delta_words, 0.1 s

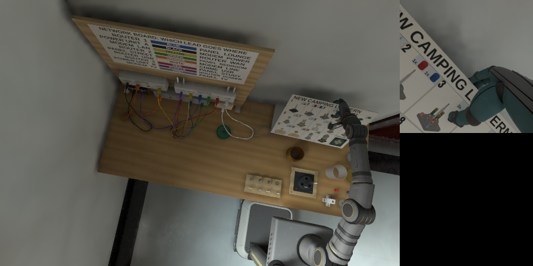R 667 1094 330, 4 98 21, 19 -21 96, 45, tips 13 11 105, 18 69 105, 4 68 105. Base. Camera 1356, 1 98 19, 100 -1 0

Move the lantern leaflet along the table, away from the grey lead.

R left 7 up 2 near 30 tipnear 8 tipleft 1 close 1t500500500i500500500 B500500500
